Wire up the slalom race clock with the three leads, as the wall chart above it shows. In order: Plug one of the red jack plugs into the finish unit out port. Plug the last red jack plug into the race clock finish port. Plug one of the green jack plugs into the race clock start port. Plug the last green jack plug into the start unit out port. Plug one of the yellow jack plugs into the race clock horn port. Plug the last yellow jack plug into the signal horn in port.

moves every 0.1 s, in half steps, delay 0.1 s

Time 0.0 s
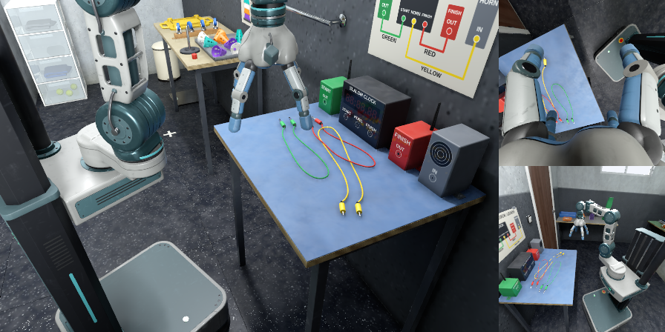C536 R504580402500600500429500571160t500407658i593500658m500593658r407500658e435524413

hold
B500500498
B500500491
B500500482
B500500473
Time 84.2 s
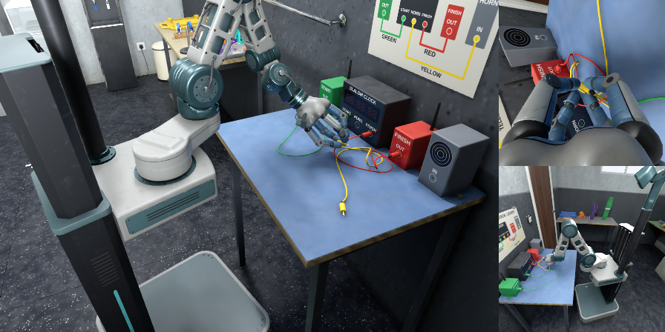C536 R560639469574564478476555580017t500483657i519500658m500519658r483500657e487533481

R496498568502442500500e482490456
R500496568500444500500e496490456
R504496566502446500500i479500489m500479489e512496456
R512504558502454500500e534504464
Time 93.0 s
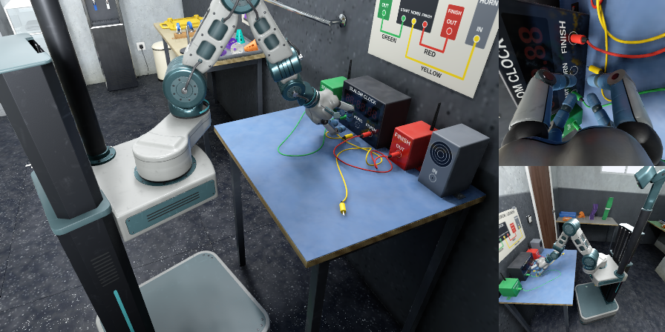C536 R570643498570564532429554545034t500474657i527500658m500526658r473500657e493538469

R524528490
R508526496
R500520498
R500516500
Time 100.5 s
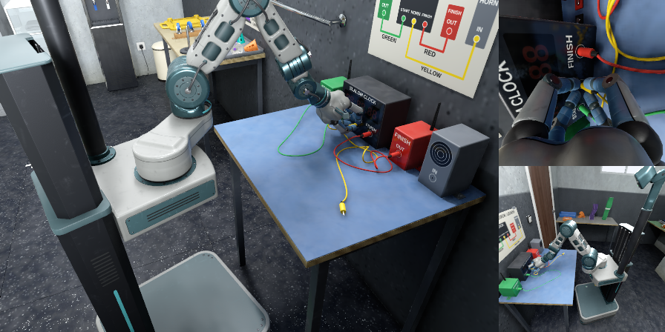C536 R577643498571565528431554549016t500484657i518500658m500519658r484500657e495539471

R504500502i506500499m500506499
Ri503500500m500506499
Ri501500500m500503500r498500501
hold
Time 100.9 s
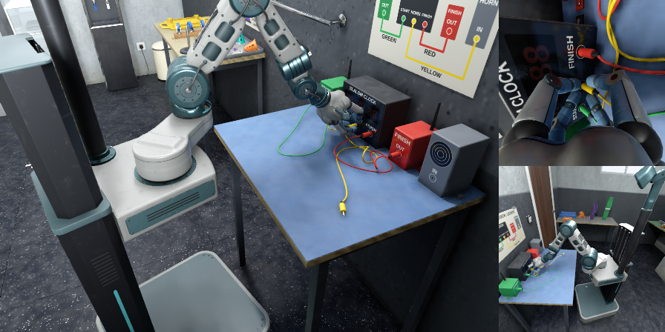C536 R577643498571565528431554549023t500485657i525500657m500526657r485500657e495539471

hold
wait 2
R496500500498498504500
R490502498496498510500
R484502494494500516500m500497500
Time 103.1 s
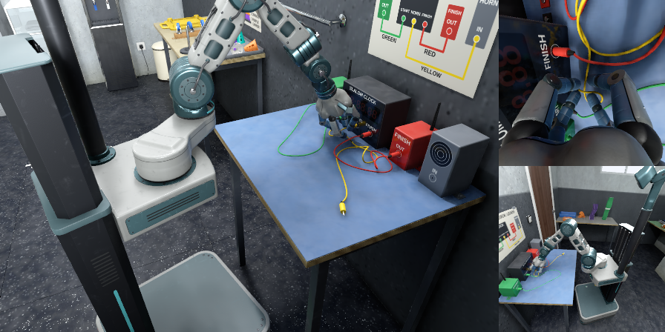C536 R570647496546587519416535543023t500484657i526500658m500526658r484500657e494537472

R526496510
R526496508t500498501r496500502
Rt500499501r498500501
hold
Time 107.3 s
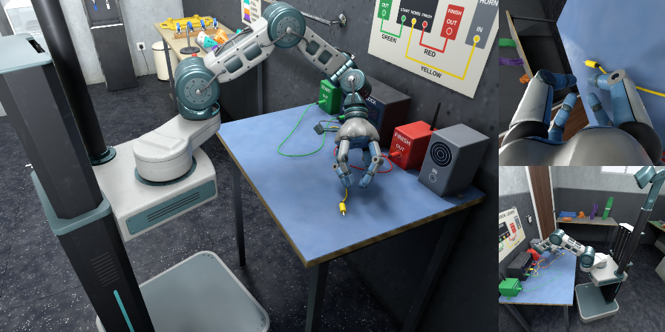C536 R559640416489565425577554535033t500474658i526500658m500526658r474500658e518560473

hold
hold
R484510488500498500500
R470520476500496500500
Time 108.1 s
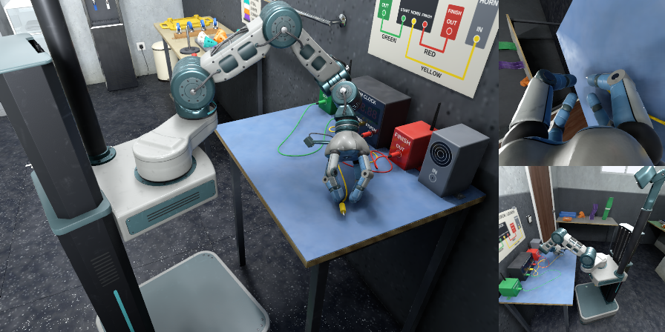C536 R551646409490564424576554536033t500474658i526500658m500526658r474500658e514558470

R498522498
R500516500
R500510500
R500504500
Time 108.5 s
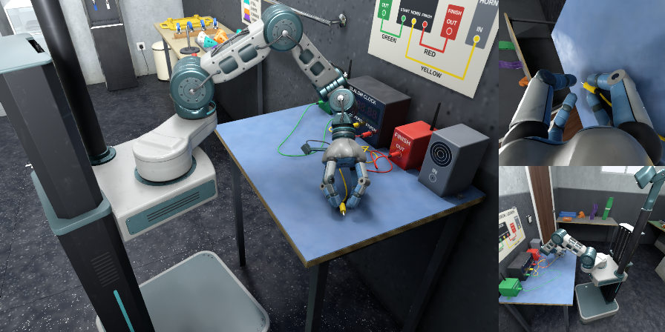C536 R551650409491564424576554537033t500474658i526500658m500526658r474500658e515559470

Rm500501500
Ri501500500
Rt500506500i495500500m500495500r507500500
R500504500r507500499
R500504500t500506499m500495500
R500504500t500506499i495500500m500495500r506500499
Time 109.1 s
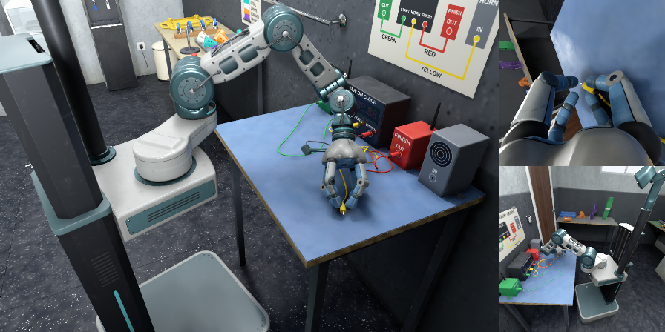C536 R551651409491564424576554537023t500479658i521500657m500521658r479500658e515560470

R500504500t500506500i501500500m500500499r505500500
R500506500i501500500m500501500r505500500
R500508498t500504500r505500500
Rt500505500r505500500
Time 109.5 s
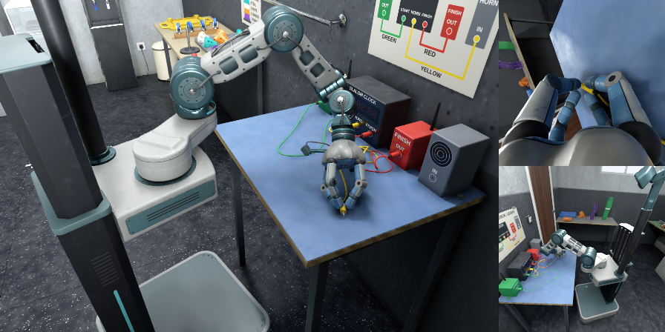C536 R551651409491564424576554536016t500485658i520500657m500520657r484500657e515560470

R500508500t500505500r505500500
Rt500505500r505500500
Rt500506500r505500500
Rr506500500
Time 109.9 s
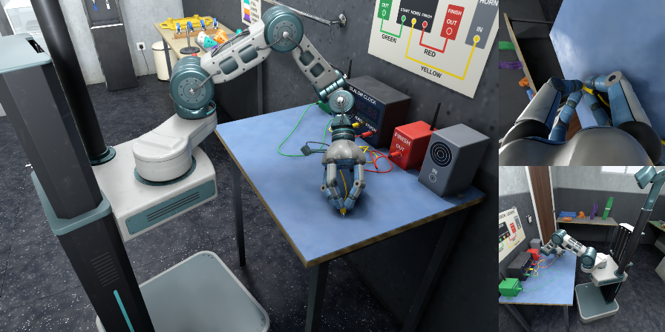C536 R551651409491564424576554536011t500490659i520500657m500520657r488500658e515560470

Rt500503498i498500500m500498500r505500498
Rt500504497i497500499m500496499r506500496
Rt500501497r503500496
Rt500497499i497500500m500497500r498500498
Rt500493499i497500501r494500499
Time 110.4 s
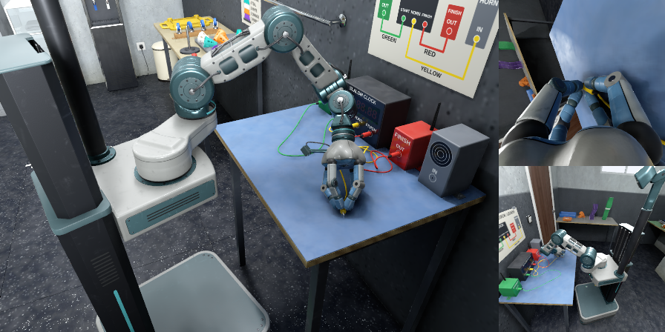C536 R551651409491564424576554536010t500490658i519500657m500519657r489500658e515560470

Rm500497501
Rt500496500
Ri496500500m500496500
hold
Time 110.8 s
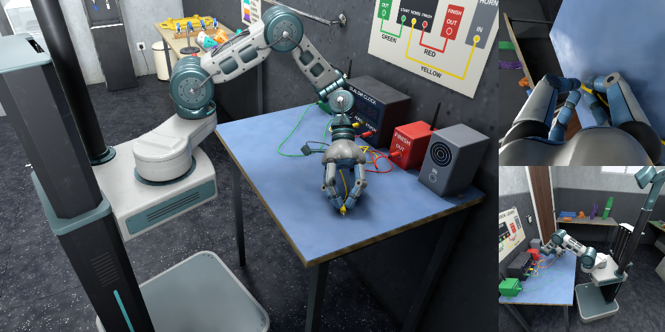C536 R551651409491564424576554537016t500483657i519500658m500519659r483500657e515560470

R500510498m500496499
R500510496i495500499m500495499
Rm500495498
R500502496
R500490496i494500498m500494498
R498474494m500493497
R496458496i492500496
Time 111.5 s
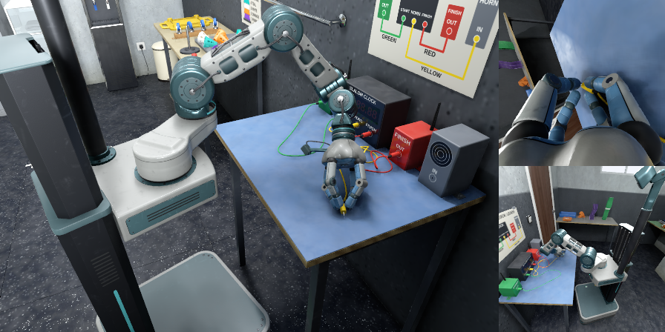C536 R551650409491564424576554537017t500483657i520500659m500519659r483500657e515559470

R496456500m500492496
R496464500i492500496
R498480500i491500496m500491496
hold
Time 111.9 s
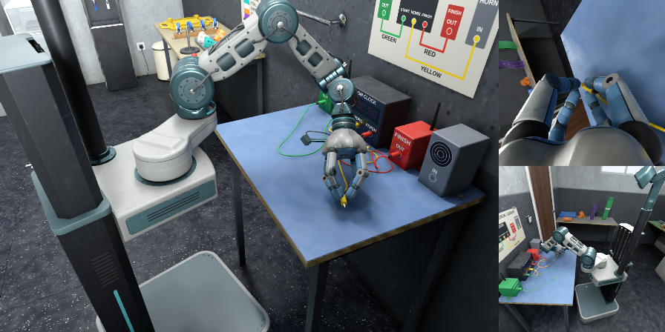C536 R550642408491564424576554537017t500483657i519500659m500519659r483500657e511554469

R500500500i491500495m500491495
Ri490500495m500490495
R500500500500498500500
R506498502500490500500i489500495m500490495e488500504
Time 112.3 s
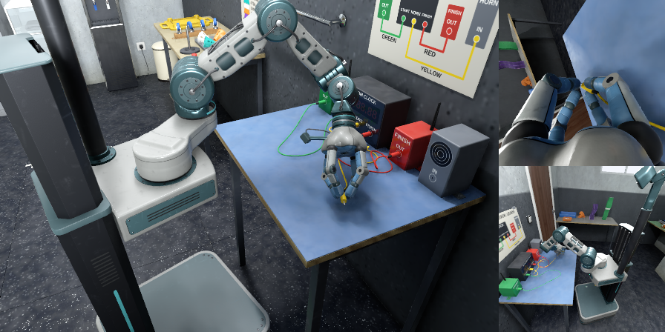C536 R550641408491564424575554537016t500483657i519500658m500519658r483500657e511553469

R512498504500480500500m500489495
R520498508500466500500i489500494
R528498508500456500500i488500494
R530498508500448500500m500488494
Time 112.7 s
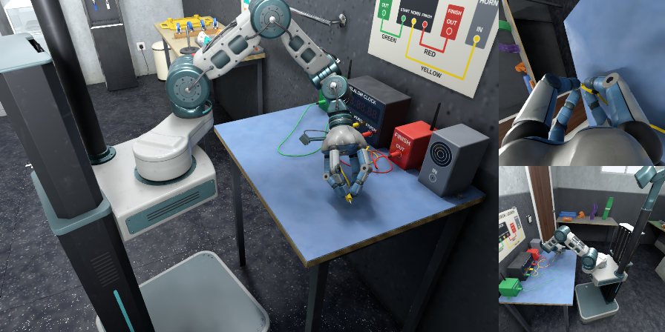C536 R554641409505564424567554550016t500483657i519500658m500519658r483500657e507552470

R532498510500444500500i488500494
R532498510500442500500i487500494
R534498508500442500500m500487494
R534498508502444498500
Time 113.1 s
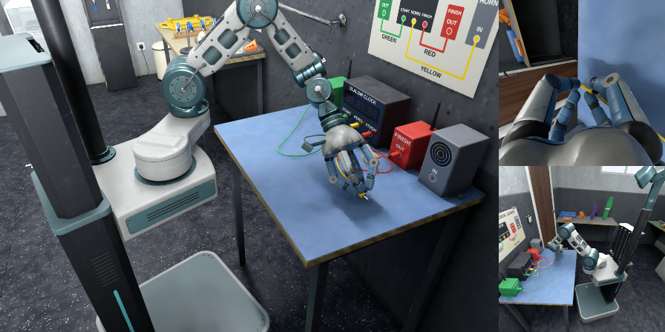C536 R561640411535564432541555573016t500483657i518500658m500518658r483500657e500545468

R534498508502444498500i486500494
R534498508500442500500e476476452
R536498506500442500500i486500493m500486493
R536496506502442500500
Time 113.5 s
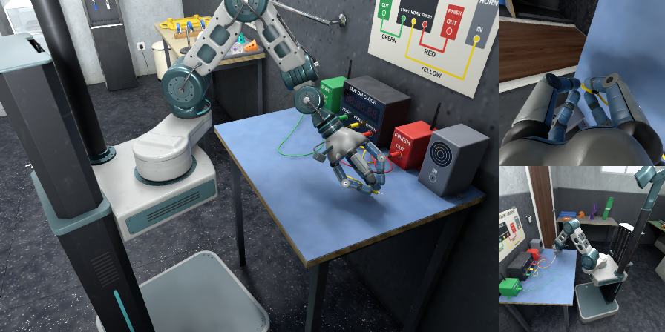C536 R570640414560564452508555583016t500483657i518500658m500518658r483500657e495539460

R536496504502442500500i485500493m500485493
R536496504502440500500
R538496506502442498500
R534496504502448498500i485500492
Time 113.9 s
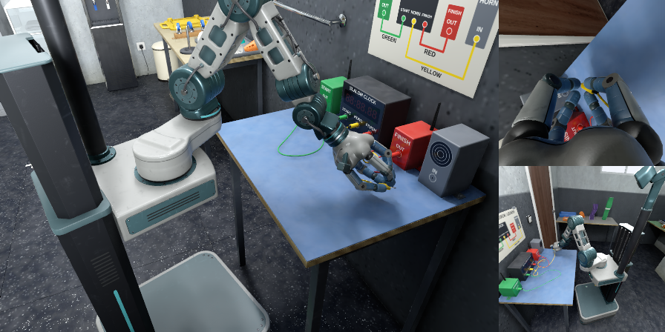C536 R579640416574565484470554578016t500483657i518500658m500518658r483500657e495536441

R530496502502454498500i484500492m500484492e514518438
R530496504502458498500
R528498504502460500500e472568480
R526498502502460500500i484500492m500483492e456592490
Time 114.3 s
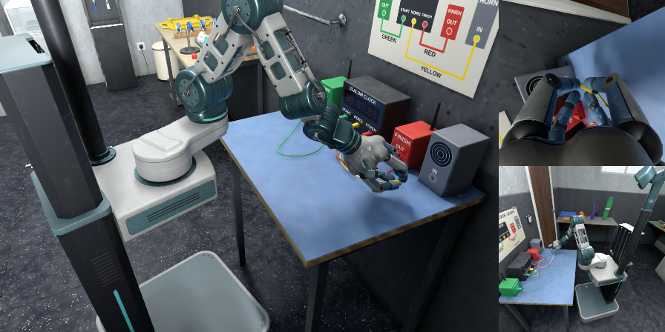C536 R586639417576564507448554566016t500483657i518500658m500518658r483500657e496543432

R518500506500458500500i483500491e468594480
R528508502500464500500e502576472
R540516506500472500500e524562476
R536518514500484498500m500483491e528550486
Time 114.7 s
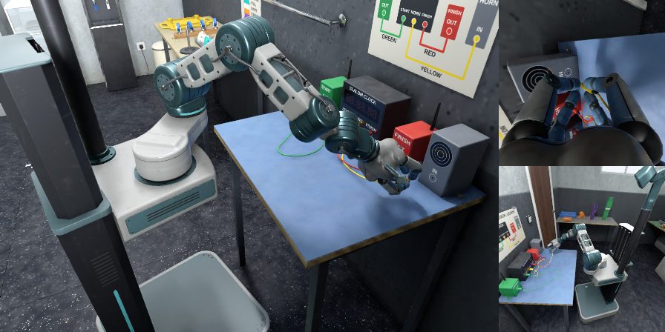C536 R592640419571565527432554550016t500483657i518500658m500518658r483500657e495560428

R530518512i482500491m500482491e518534500
R516512508
hold
R500500500
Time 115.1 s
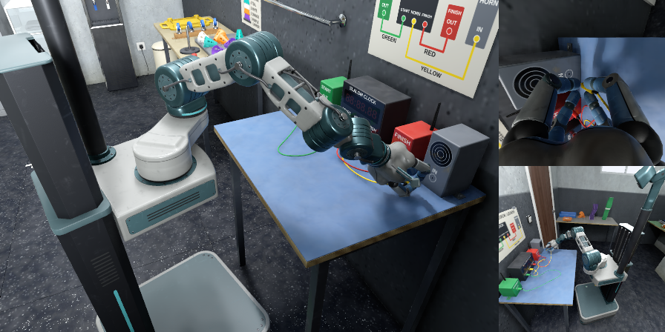C536 R596643421571564529431554549016t500483657i518500658m500518658r483500657e497564428

Ri481500490m500482490
Rm500481490
R500498500
R502498500
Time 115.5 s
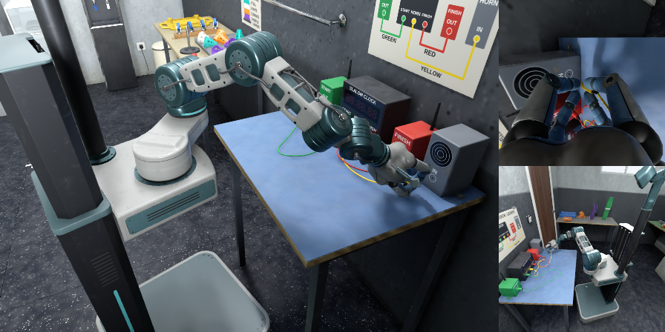C536 R596643421571564529432554549015t500483657i518500658m500518658r483500657e497564428

R512500502
R522500502i480500489
R526500502m500480489
R526500502
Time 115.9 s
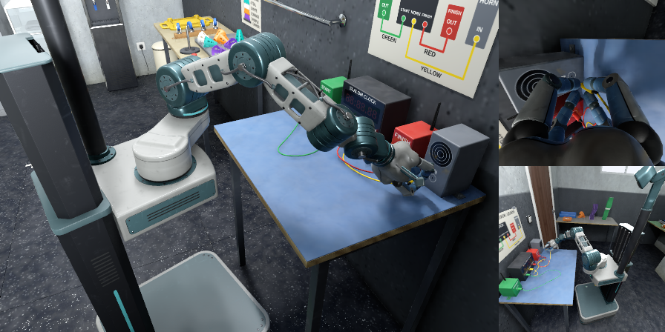C536 R599643422571564529432554549015t500483657i518500658m500518658r483500657e499565428

R526500504
R524500504i479500489
R518498504
R512500504
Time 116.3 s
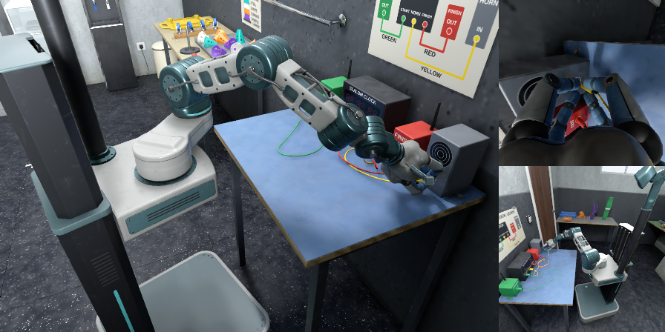C536 R605643422571564529431554549015t500483657i518500658m500518658r483500657e504567428

R512500504m500479489
R512500504
R510500504m500479488
R510498502i478500488
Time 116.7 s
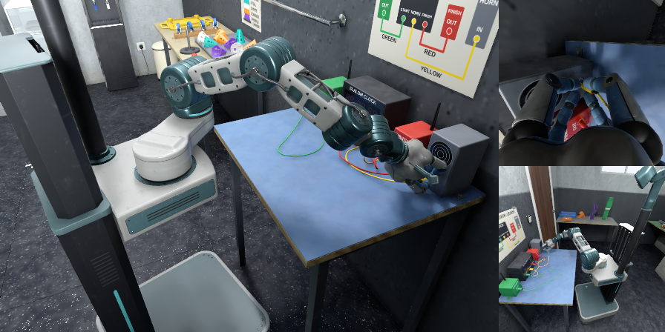C536 R606643423571564529431554549015t500483657i518500658m500518658r483500657e505568428

R508498502
hold
R506500502m500478488
hold
Ri504500499m500504499
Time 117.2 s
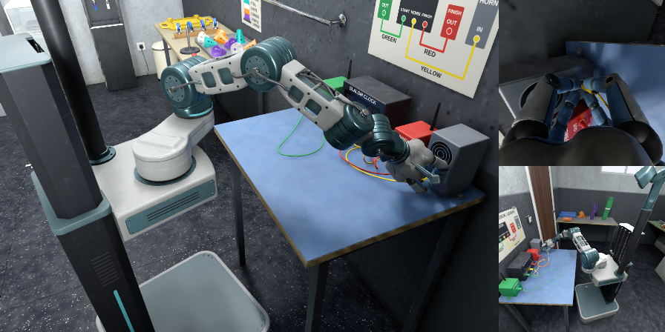C536 R607643423571564529431554549015t500483657i518500658m500518658r483500657e506568428

Ri506500499m500506499
hold
Ri506500499m500506499
Ri506500501m500505501
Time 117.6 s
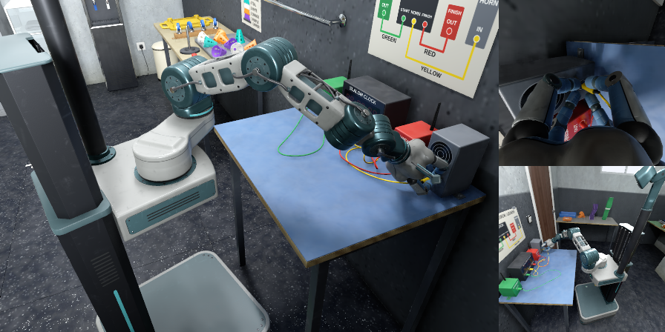C536 R608643424571564529432554549020t500484657i523500657m500523657r484500657e506568428

Ri503500501m500502501
hold
hold
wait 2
R494500498498498506500
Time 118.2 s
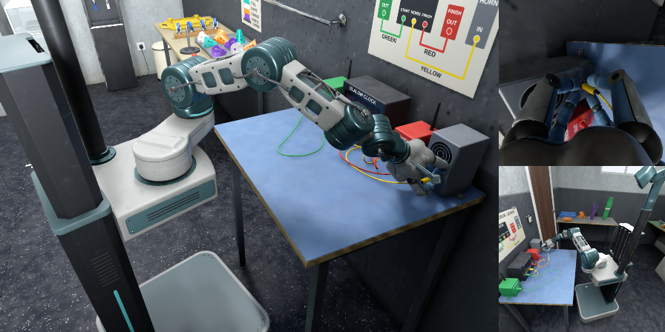C536 R608643424571564529432554549023t500484657i526500658m500526658r484500657e506568428

R488502496494500512500
R482502492494500516500m500499500
R480502494494500518500
R480504490492500518500m500501500
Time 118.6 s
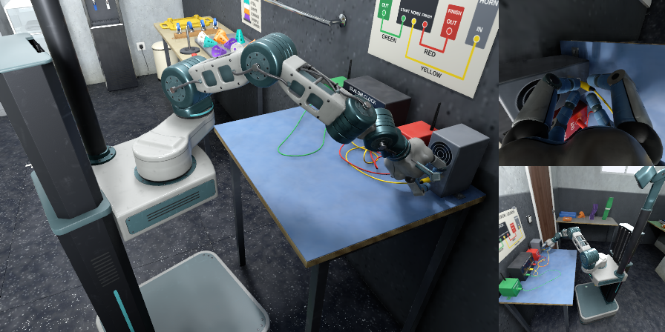C536 R604643422564572526426549547023t500483657i526500658m500525658r483500657e506565430

R480504494492500518500m500501500
R482504494492500518500
R484504492494500516500
R490506494494500514500
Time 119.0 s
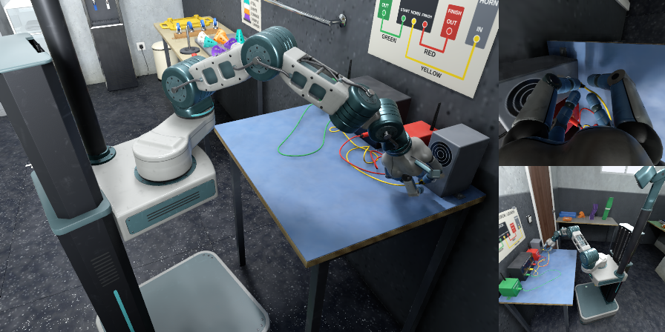C536 R600644421556580523421543544023t500483657i526500658m500525658r483500657e506563431

R494506496496500510500
R498508500496500508500
R498510498496500508500
R502508502496500508500
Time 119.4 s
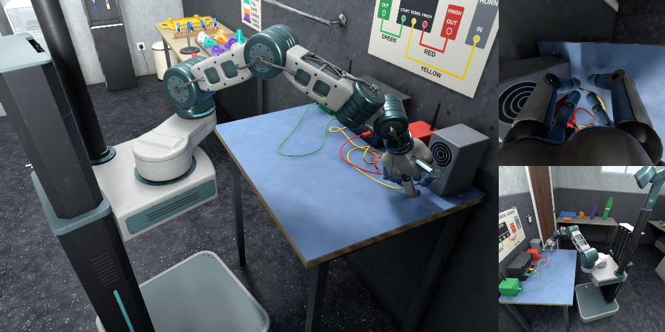C536 R599646420550584520418538543023t500483657i526500658m500525657r483500657e507562432

R504506502498500506500
R508502504
R510498504
R512496506
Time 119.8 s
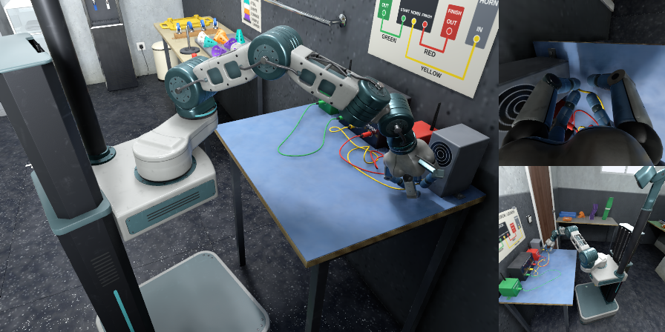C536 R600647421547586519417535543024t500483657i526500658m500526658r483500657e510563432

R516498510
R518498512
R520498512
R520498512t500498501r498500501
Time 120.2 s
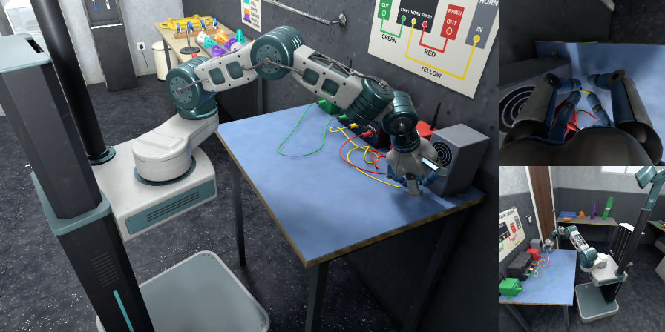C536 R602646421546587519417535543023t500485656i526500658m500527658r484500657e511563433

hold
hold
hold
R494502500
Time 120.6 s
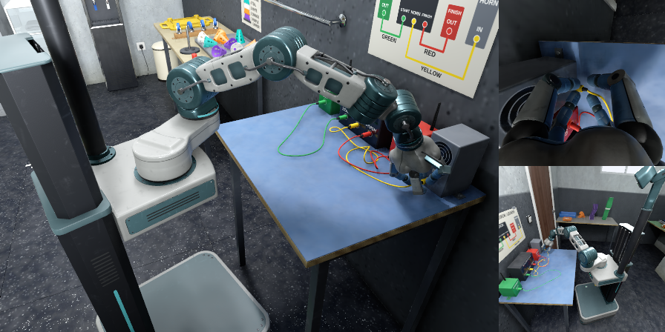C536 R604646422547586519417536543025t500483657i526500658m500527658r483500657e512564433

R484502496
R478498492
R478492490
R476474488
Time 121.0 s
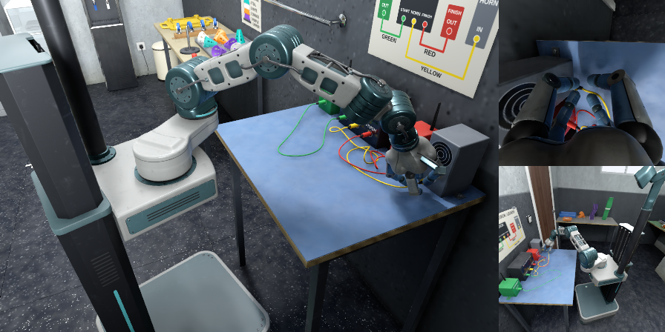C536 R601646422547586519417536543025t500482658i526500658m500526658r482500657e510563433

R472458486
R472456486
R480464490500500502500
R490480496
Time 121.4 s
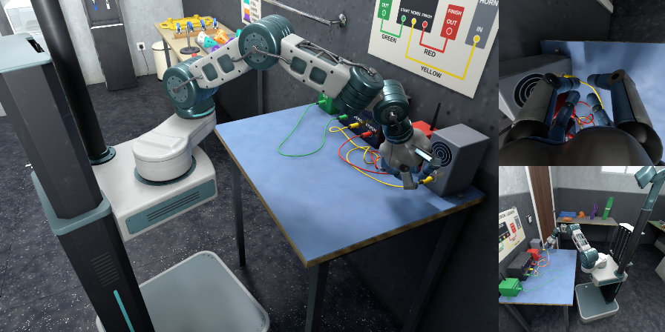C536 R595638419547586519417536543025t500482658i526500658m500526658r482500657e505558433

hold
R500500500
R500500502
R502502502
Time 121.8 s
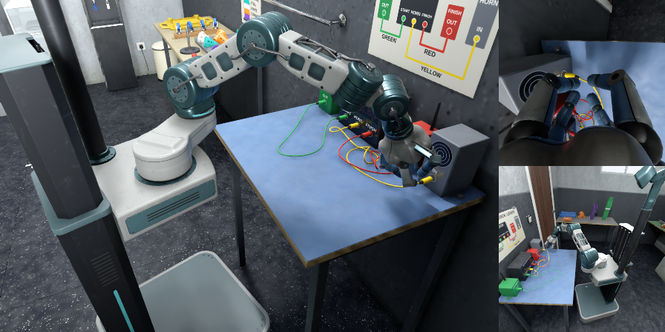C536 R594636419546587519417535543025t500482658i526500658m500526658r482500657e504556433

R508514502
R516528504
R520534508e516528500
R520534508
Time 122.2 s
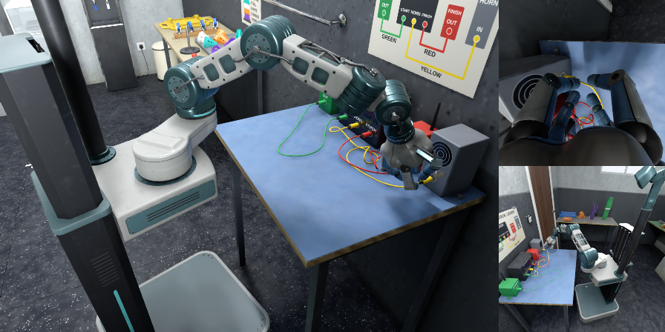C536 R597641420546587519417535543025t500482658i526500658m500526658r482500657e507559433

R512532504
R508526502
R506514502
R510506504
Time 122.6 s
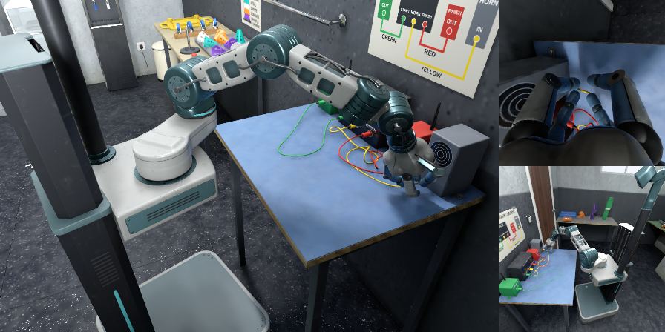C536 R599646420546587519417535543025t500482658i526500658m500526658r482500657e509563433

R512502506
R512500506
R514498506
R516498508
